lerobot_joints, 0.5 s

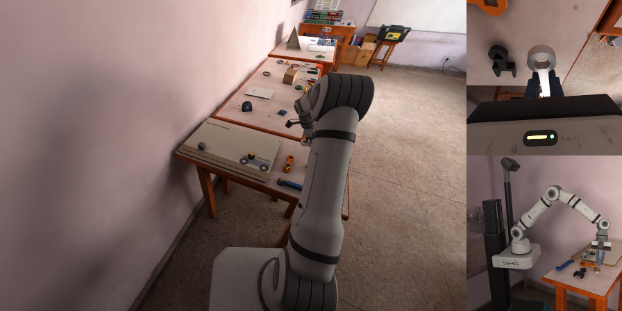R joints 13 40 87 -33 57 108, 629 -233 87, -9 -44 -89, 98 -21 1, 16. Torso joints 421. Base. Camera 4 151 657, 69 2 -73, 2 -100 0
{"j1.pos": 12.8, "j2.pos": 39.8, "j3.pos": 87.3, "j4.pos": -32.7, "j5.pos": 56.7, "j6.pos": 108.5, "grip.pos": 14, "t1.pos": 420.7, "forward.pos": 0.0, "left.pos": 0.0, "turn_left.pos": 0.0}

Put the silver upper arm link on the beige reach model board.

{"j1.pos": 3.8, "j2.pos": 30.8, "j3.pos": 100.8, "j4.pos": -37.2, "j5.pos": 40.5, "j6.pos": 88.2, "grip.pos": 0, "t1.pos": 420.8, "forward.pos": -0.1, "left.pos": 0.0, "turn_left.pos": 0.0}
